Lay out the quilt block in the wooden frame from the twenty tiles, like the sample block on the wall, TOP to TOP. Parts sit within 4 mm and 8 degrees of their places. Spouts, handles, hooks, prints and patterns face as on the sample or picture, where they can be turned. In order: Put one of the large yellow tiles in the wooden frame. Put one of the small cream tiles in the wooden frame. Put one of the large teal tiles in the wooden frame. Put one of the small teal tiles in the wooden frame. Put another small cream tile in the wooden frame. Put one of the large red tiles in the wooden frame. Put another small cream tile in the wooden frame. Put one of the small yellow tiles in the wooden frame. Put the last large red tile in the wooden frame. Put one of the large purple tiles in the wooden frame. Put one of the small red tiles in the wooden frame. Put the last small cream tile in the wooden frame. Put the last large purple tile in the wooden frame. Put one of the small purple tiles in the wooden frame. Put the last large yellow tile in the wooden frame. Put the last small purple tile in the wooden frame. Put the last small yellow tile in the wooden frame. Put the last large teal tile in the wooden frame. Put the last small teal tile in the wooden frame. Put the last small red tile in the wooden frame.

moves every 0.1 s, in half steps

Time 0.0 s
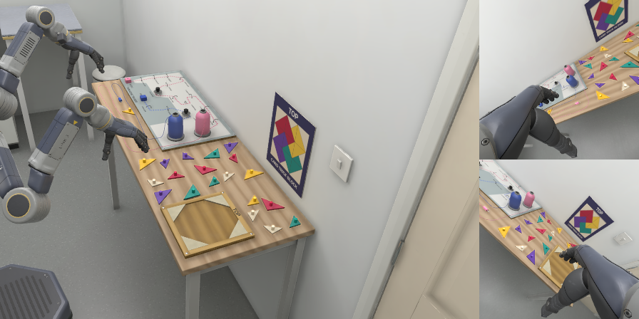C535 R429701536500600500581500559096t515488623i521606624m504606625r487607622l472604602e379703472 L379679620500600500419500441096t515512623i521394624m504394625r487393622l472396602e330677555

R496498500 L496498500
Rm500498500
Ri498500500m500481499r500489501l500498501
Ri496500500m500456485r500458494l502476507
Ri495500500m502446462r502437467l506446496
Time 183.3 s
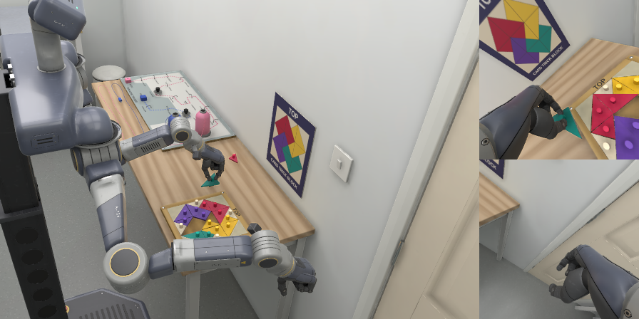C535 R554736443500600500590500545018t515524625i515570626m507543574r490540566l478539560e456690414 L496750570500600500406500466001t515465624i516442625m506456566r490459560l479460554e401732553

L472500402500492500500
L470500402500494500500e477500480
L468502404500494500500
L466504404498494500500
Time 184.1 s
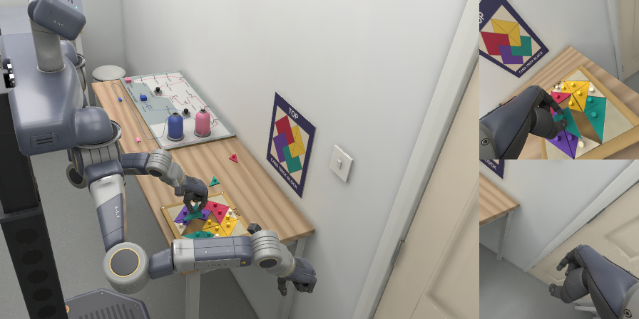C535 R554736443500600500590500545018t515524625i515570626m507543574r490540566l478539560e456690414 L484754531500600500410500457001t515465624i516442625m506456566r490459560l479460554e392732547

L490526475498498500500
L495516492
hold
L498498502500500500500
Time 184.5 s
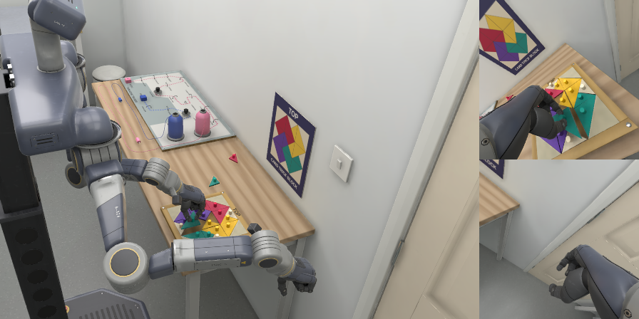C535 R554736443500600500590500545018t515524625i515570626m507543574r490540566l478539560e456690414 L483757527500600499410500456001t515465624i516442625m506456566r490459560l479460554e391732548

hold
L498500500
L498514500502496500500
L500526500502494498500
L500518500
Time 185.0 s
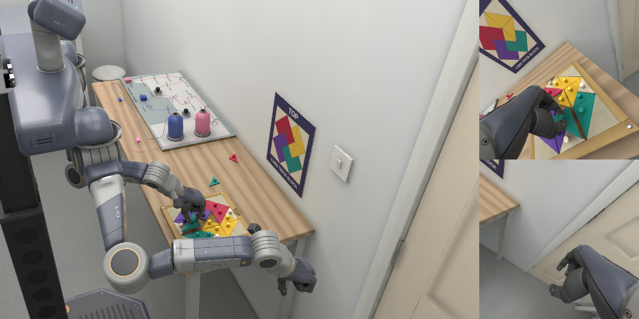C535 R554736443500600500590500545018t515524625i515570626m507543574r490540566l478539560e456690414 L483760527500600501411501454001t515465624i516442625m506456566r490459560l479460554e391733548

hold
hold
L496504500
L496508500498500500500
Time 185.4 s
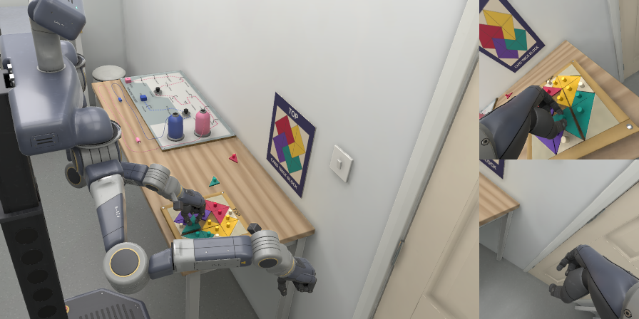C535 R554736443500600500590500545018t515524625i515570626m507543574r490540566l478539560e456690414 L483762527501600501412501453001t515465624i516442625m506456566r490459560l479460554e391733548

L498512500
L498514502
L496510500
L494504498
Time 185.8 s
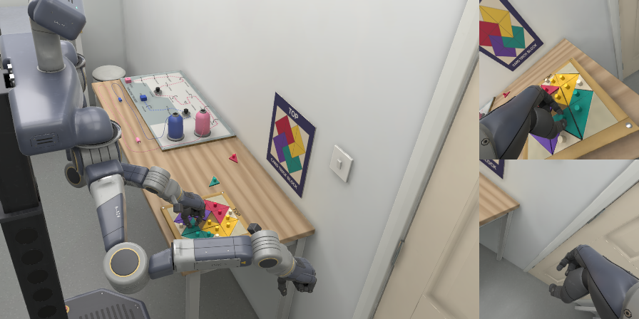C535 R554736443500600500590500545018t515524625i515570626m507543574r490540566l478539560e456690414 L483764527501600500412500453001t515465624i516442625m506456566r490459560l479460554e390733549

hold
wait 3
L498500502t501497499i501503499l500500499
L498502502t500499500i500501500l500500499
Lt500501500i500499500l500500501
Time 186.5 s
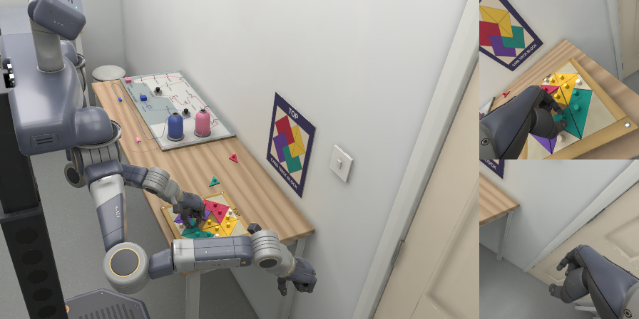C535 R554736443500600500590500545018t515524625i515570626m507543574r490540566l478539560e456690414 L483765527501600500411500453002t515466624i516442625m506456566r490459559l478460554e390733549

Lt500502500i500498500l500500501
Lt500503500i500497500
L496496500t500504500i499495500
L496482500t500508500i499492500m500501503r500500502l500500502
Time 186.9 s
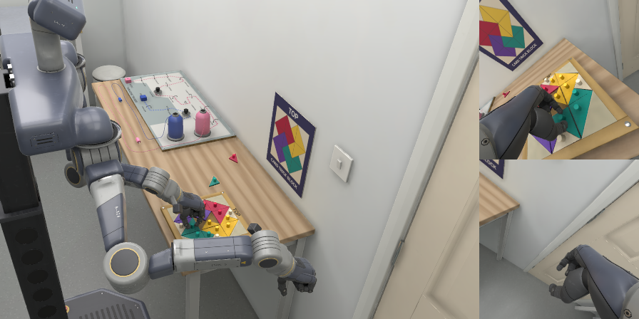C535 R554736443500600500590500545018t515524625i515570626m507543574r490540566l478539560e456690414 L483764527500600500412500453008t515470624i516437625m506456566r490459560l478460554e390733549

L500466504500502500500t500507500i499493500m500500505r500502503l501501503
L507454518500508500500i500495500m500500505r500502503l501501504
L518450537500516500500m500500505r500501503
L528460562500522500500m500500502
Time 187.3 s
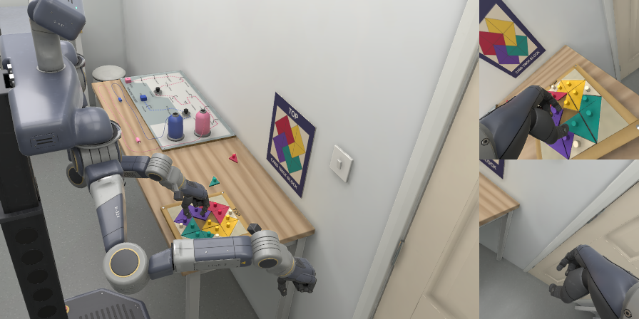C535 R554736443500600500590500545018t515524625i515570626m507543574r490540566l478539560e456690414 L486755532500600500408500461017t515475624i515431625m506457573r490461564l479461559e392733549

L537474583500526500500m500500502r500500502l500500501e518498505
L538486593500526500500
L534492594500528500500r500499501
L530498596500528500500r500499501
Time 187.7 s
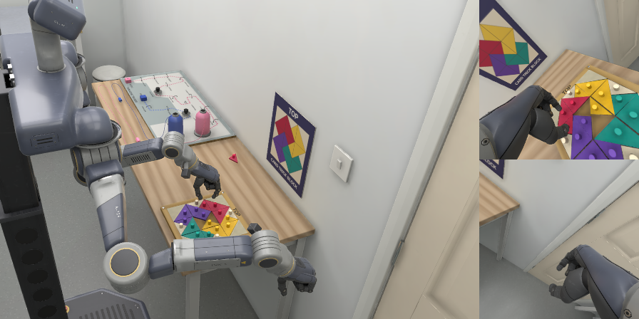C535 R554736443500600500590500545018t515524625i515570626m507543574r490540566l478539560e456690414 L494752552499600500402499481017t515476624i516431625m506457574r490460565l479461559e396732551

L524500596500528500500
L518500597500528498500
L513500601500528498500
L507504601502528500500
